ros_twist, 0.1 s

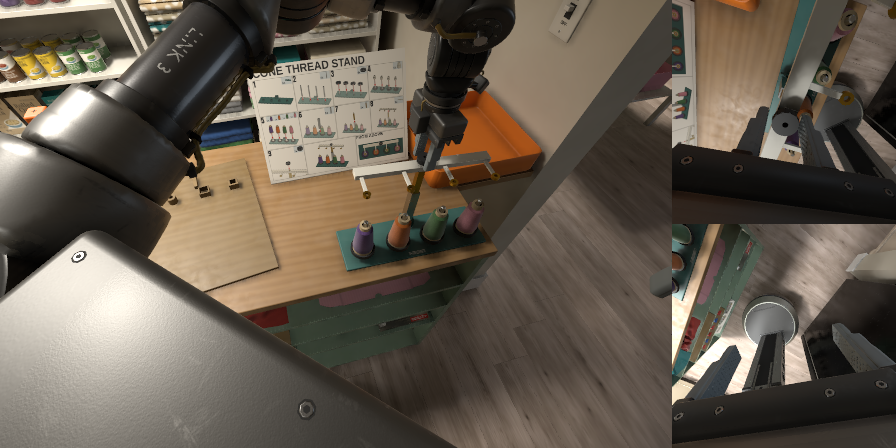R 362 -222 1269, 0 0 -100, 0 -100 0, 110. L 616 113 1093, 1 0 -100, -69 -72 -1, 37. Base. Head 29 54. Camera 114 36 1524, 51 29 -81, 49 -87 0

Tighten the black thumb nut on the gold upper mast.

right_twist: {linear: {x: 0.000, y: 0.000, z: 0.000}, angular: {x: 0.00, y: 0.00, z: 0.00}}
right_gripper: {position: 0.110}
left_twist: {linear: {x: 0.001, y: 0.000, z: 0.000}, angular: {x: 0.04, y: 0.03, z: 2.06}}
left_gripper: {position: 0.037}
cmd_vel: {linear: {x: 0.000, y: 0.000}, angular: {z: 0.00}}
head: {pan: 0.00, tilt: 0.00}
